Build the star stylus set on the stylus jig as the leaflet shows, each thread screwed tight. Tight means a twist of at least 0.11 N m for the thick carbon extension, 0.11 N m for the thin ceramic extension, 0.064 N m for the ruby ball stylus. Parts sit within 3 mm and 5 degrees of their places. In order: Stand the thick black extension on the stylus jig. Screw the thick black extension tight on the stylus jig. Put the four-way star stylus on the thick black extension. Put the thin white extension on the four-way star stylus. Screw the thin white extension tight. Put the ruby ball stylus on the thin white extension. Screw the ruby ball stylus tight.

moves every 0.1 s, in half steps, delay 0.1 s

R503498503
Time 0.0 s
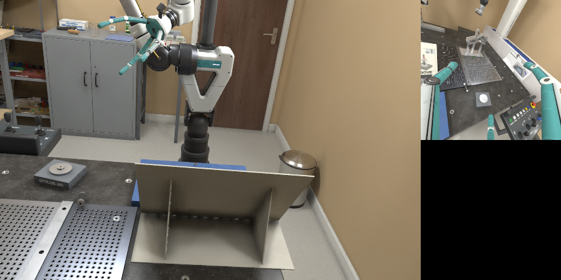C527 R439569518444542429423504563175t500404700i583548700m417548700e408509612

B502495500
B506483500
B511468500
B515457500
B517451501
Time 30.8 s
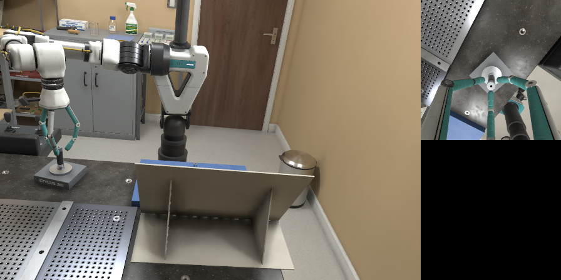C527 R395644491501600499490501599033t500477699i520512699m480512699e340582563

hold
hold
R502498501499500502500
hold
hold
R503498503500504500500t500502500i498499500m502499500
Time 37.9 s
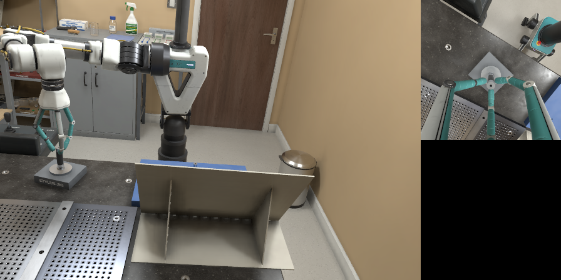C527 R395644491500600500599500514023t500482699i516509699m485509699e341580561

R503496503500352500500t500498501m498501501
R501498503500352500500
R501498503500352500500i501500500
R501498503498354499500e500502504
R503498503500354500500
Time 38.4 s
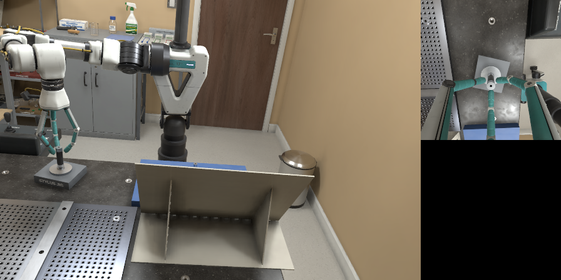C527 R395644492500600501548500588028t500479700i517510699m482511700e341581561

R504496501500354500500
R504496501500352500500
R502496501500352500500
R501498503498354499500e500502506
R501498503500354500500
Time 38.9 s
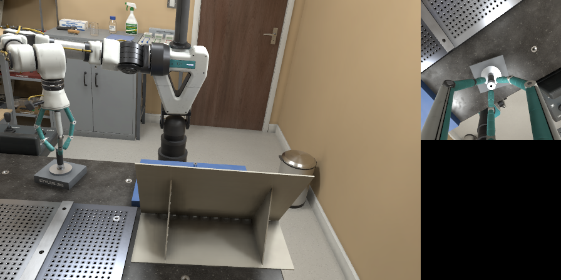C527 R395644491500600500450500587029t500479700i518510699m482511700e341581561

R501496503500354500500
R503496503500352500500
R501498503500352500500
R501498503500352500500
R501498503500354500500e498504506
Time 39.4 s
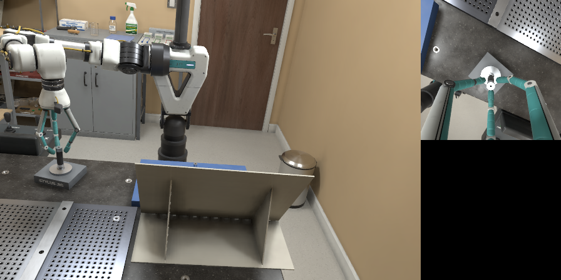C527 R395644491500600500400500491029t500479700i518510699m482511700e341581561

R503496503500354500500
R503496503500354500500
R503496503500352500500
R501498503500352500500e501500503
R501498503500354500500
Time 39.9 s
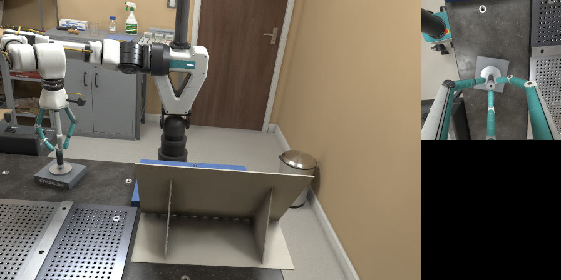C527 R395644492500600500456500410029t500479700i518510699m482511700e341581561

R501498503500376500500t500505500i496498500m505497500
R504496501500416500500
R502498501500454500500t500505500i496498500m505497500
Rt500505500i496498500m504497500
hold
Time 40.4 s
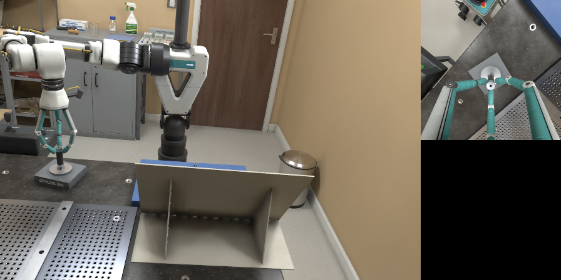C527 R395644491500600500530500405019t500484700i515508699m487508700e341581562

Rt500502499i499500500m502498499
Rt500506498i494497498m508496497
Rt500510496i489494496m513493495
R503496503500508500500t500512496i487492495m515492494
R503496503500546500500m514492494
R503496503500590500500t500509497i490494496m512493495
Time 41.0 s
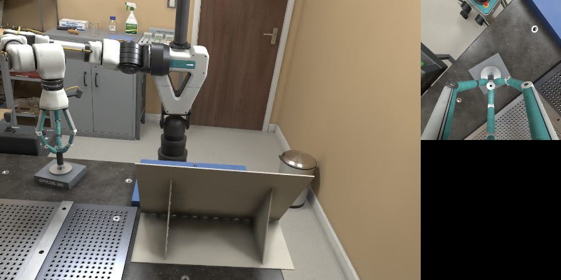C527 R395644492500600500530500405014t500486699i512507699m489507700e341581562

R503496503500624500500t500507498i492496497m509494497
R503496503500638500500e501498503
R504496501500644500500t500508497i491496496m509492496
R504496501500646500500t500509497i489495496m511491495
R504498501500648500500t500510496i488494495m513490494
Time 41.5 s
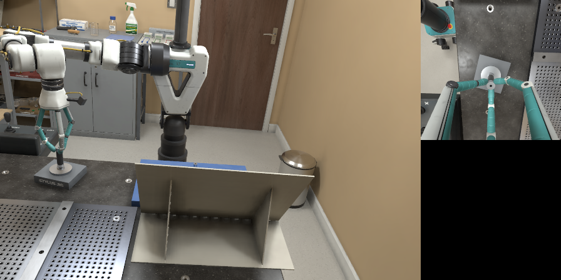C527 R395644492500600500447500415015t500486699i512507699m489507700e341581562

R502496501500648500500i488493495
R502496501500646500500t500510497e500498504
R502496501499646502500
R504496501499646502500
R504496501499648502500
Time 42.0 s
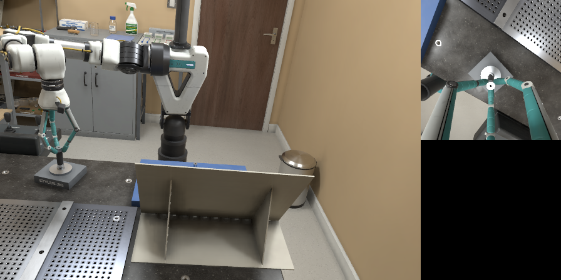C527 R395644492500600500400500491014t500486699i512507699m489507700e341581561

R502496501498648499500
R502496501498648499500e497504507
R501496503498648499500
R501496503500648500500
R502496501500646500500
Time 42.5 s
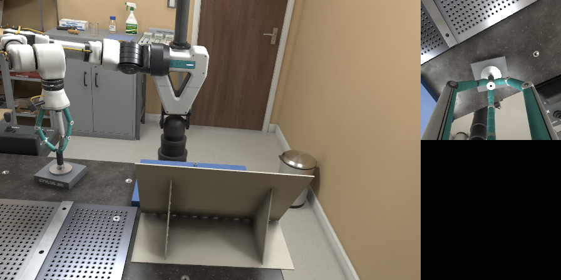C527 R395644492500600500441500581014t500487699i512507699m489507700e341581562

R502496501500646500500e501496503
R502496501500646500500
R501496503499648502500
R501496503500648500500
R501496503500648500500
